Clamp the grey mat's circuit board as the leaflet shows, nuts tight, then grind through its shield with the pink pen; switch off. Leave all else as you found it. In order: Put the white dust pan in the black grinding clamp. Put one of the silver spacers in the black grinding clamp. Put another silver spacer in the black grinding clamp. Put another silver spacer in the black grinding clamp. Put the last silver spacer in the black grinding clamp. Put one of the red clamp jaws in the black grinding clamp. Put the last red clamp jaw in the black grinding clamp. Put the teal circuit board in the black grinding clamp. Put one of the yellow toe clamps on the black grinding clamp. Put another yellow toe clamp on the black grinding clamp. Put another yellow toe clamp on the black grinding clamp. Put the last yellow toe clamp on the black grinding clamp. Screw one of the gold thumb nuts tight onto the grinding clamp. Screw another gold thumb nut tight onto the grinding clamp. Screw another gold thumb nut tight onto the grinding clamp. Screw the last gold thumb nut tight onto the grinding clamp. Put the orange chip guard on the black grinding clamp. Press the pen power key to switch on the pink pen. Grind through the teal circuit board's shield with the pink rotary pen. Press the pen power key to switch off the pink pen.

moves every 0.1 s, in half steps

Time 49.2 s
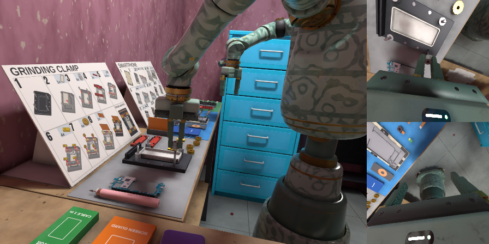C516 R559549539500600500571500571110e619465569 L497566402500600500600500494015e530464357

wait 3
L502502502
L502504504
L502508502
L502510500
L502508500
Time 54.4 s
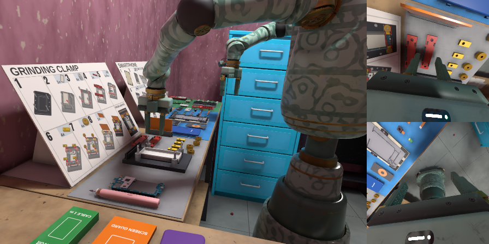C516 R559549539500600500571500571110e619465568 L478575453500600501598500478039e505483396

L500516498
L500532496
L500532498
L502524500
L502516500
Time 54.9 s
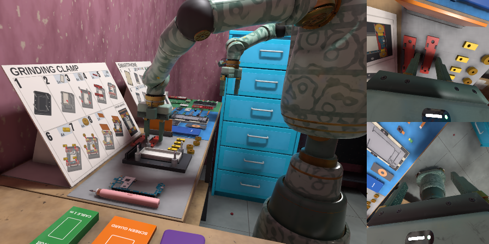C516 R559549539500600500571500571110e619465568 L478581452500600501598500478039e505486398

L500510498
hold
L500500500
L502498500498500500481
hold
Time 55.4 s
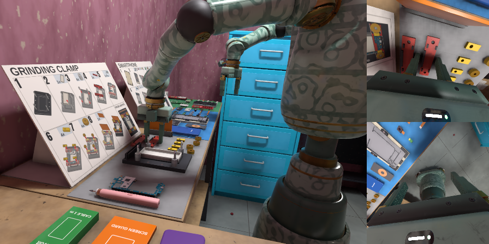C516 R559549539500600500571500571110e619465568 L478582452500600500598500478031e505486399

hold
L500500500
hold
L500500500500500500492
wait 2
L502490500
L502478498
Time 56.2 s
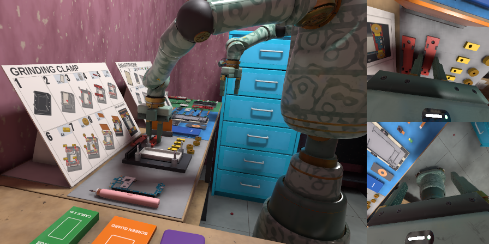C516 R559549539500600500571500571110e619465568 L478582452500600500598500478025e505486398

L500458494
L499440484
L496430464
L492428442
L491440422500502500500
